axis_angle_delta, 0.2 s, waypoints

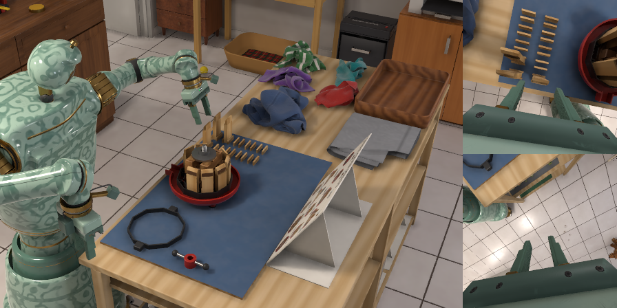R 536 -370 293, 0 1 -100, 95 -30 0, 34. L 359 488 139, 30 1 -95, 0 -100 0, 60. Base. Camera 1311 -1154 1297, -37 73 -57, 89 46 1

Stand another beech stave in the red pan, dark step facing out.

right position: 0.0 -0.1 0.0; rotation: -0.28 0.87 -0.41 0.1
left position: 0.0 0.0 -3.5; rotation: 0.47 0.43 -0.77 0.4
base: 0.0 0.0 0.0
